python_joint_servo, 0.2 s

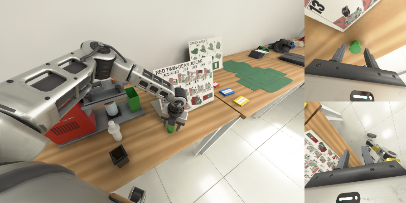R joints 128 64 -103 107 -67 106 109, 380 -300 357, 0 1 -100, -91 -42 0, 38. L joints 91 11 -119 90 -88 61 73, 418 18 42, 0 0 -100, -8 -100 0, 56. Torso joints 437. Base. Head 18 45. Camera 117 25 513, 67 22 -71, 31 -95 0
right.servo_j([2.237, 1.111, -1.794, 1.863, -1.173, 1.842, 1.910])
right.gripper.move(0.038)
left.servo_j([1.596, 0.191, -2.078, 1.566, -1.541, 1.066, 1.278])
left.gripper.move(0.056)
torso.move(0.437)
base.move(0.000, 0.000, 0.000)
head.move(0.313, 0.785)

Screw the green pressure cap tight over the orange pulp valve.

right.servo_j([2.238, 1.111, -1.794, 1.864, -1.173, 1.842, 1.911])
left.servo_j([1.570, 0.182, -2.091, 1.546, -1.561, 1.047, 1.278])
